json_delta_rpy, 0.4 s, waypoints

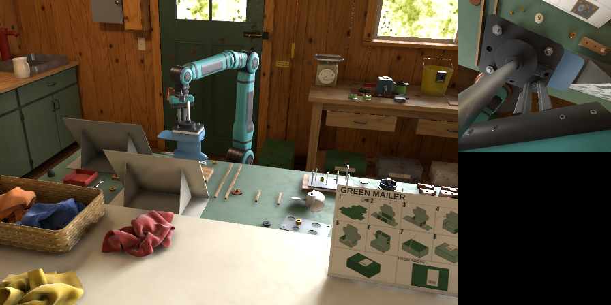R 535 -208 282, 1 0 -100, 56 -83 0, 14. Base. Camera 2325 428 967, -89 -20 -41, -22 97 2

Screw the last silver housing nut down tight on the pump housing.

{"arm": {"position": {"x": -1.0, "y": 3.0, "z": -0.3}, "rotation": {"roll": 0.2, "pitch": 0.6, "yaw": -39.0}, "grip": 0.06}, "base": {"forward": 0.0, "left": 0.1, "turn_left": 0.0}}
